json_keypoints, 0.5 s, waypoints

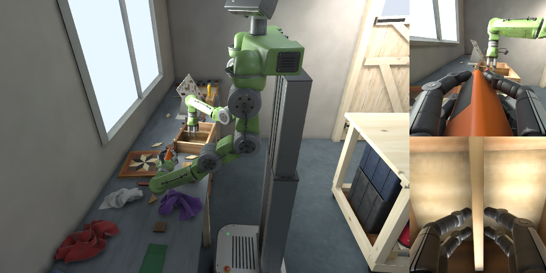R 395 -443 878, 3 0 -100, 11 99 0, 19, tips 18 -17 146, 18 18 146, -18 18 146, -18 -18 146. L 468 -72 973, 4 -100 2, -100 -4 0, 15, tips 21 14 144, 18 -17 145, -18 -19 145, -18 18 145. Base. Camera 120 989 1729, 12 -85 -51, -99 -11 -5
{"right": {"points": [391.3, -442.2, 998.3, 392.5, -462.2, 878.4, 396.6, -423.2, 878.3], "thumb": [18.2, -16.9, 146.4], "index": [18.4, 18.3, 146.4], "middle": [-18.4, 17.9, 146.5], "ring": [-18.4, -18.0, 146.4]}, "left": {"points": [464.0, 47.5, 971.4, 450.6, -73.1, 973.4, 485.9, -71.8, 973.4], "thumb": [20.7, 14.4, 143.7], "index": [18.4, -17.0, 144.9], "middle": [-18.4, -18.8, 145.4], "ring": [-18.4, 18.5, 145.3]}, "base": [0.0, 0.0, 0.000]}

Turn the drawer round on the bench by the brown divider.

{"right": {"points": [391.2, -442.2, 998.4, 393.3, -452.6, 878.5, 395.5, -432.8, 878.4], "thumb": [18.2, -4.4, 142.5], "index": [18.4, 2.7, 140.9], "middle": [-18.4, 2.0, 141.0], "ring": [-18.4, -2.3, 140.8]}, "left": {"points": [463.9, 47.4, 972.3, 457.8, -72.8, 973.9, 478.6, -72.1, 973.9], "thumb": [18.7, -16.3, 124.6], "index": [17.4, 28.0, 112.0], "middle": [-19.4, 28.1, 111.4], "ring": [-19.4, -28.5, 111.3]}, "base": [0.1, 0.0, 0.000]}
